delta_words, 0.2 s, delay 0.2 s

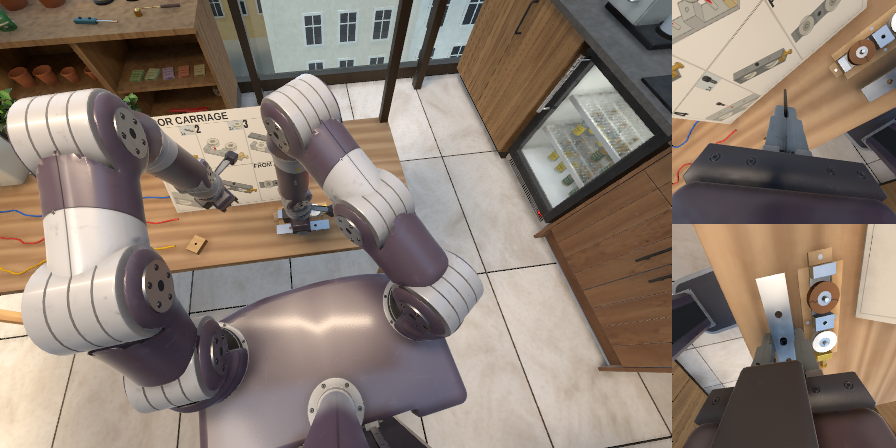R -99 773 377, -3 99 11, -13 -11 98, 30. L -302 674 411, -7 94 33, 73 28 -62, 4. Camera 826, 0 90 44, 100 0 0

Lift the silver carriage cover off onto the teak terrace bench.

R left 1 up 2 near 1 tipaway 3 ccw 1 tipleft 4 close 10 L right 0 close 4
